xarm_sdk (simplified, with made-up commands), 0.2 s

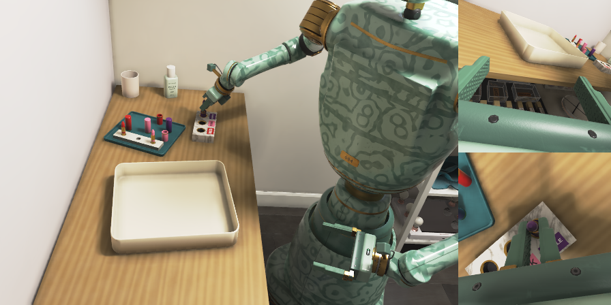R 160 -623 74, 17 -52 -84, -95 -32 0, 12. L 349 105 100, 51 -86 -7, -84 -51 19, 110. Camera 1052 468 904, -56 -58 -59, -76 64 9
right.set_servo_cartesian([160.5, -623.4, 73.6, 179.7, -33.3, -71.3])
right.set_gripper_position(94)
left.set_servo_cartesian([349.2, 105.0, 99.9, 110.4, -78.2, 10.5])
left.set_gripper_position(850)

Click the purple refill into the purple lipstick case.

right.set_servo_cartesian([159.9, -622.6, 58.6, 179.8, -32.1, -71.3])
right.set_gripper_position(68)
left.set_servo_cartesian([349.6, 104.2, 99.6, 110.7, -78.2, 10.3])
